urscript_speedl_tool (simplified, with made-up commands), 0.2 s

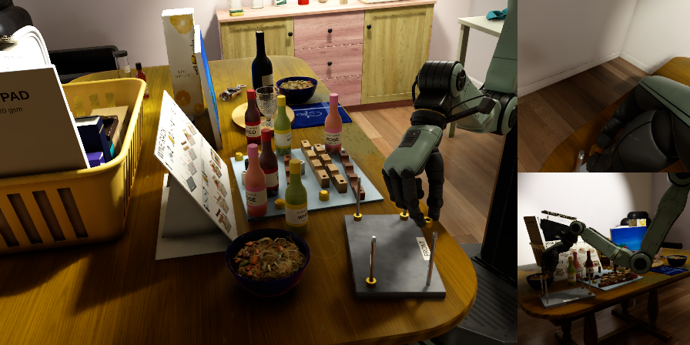R 277 497 724, 18 93 -31, -86 0 -51, 4, tips 21 39 149, 21 72 151, 8 53 81, -13 50 72. Base. Camera 666, -3 47 88, 100 6 0

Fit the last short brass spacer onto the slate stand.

speedl(in_tool([0.056, 0.000, 0.028, -0.05, 0.04, -0.01]), a=5)
rq_move(255)
set_thumb([0.000, 0.000, 0.000])
set_index([0.000, 0.000, 0.000])
set_middle([0.000, 0.000, 0.000])
set_ring([0.000, 0.000, 0.000])
set_base([0.000, 0.000, 0.00])
